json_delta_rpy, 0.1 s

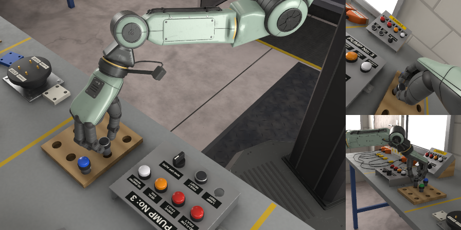R 690 -19 72, 0 0 -100, 92 39 0, 22, tips 19 36 149, 31 77 150, 8 77 150, -13 50 73. Camera 772 553 723, -29 -64 -72, -91 41 0

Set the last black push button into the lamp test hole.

{"arm": {"position": {"x": -4.7, "y": 6.4, "z": 19.1}, "rotation": {"roll": -0.4, "pitch": 0.1, "yaw": 1.5}, "grip": 0.07}}
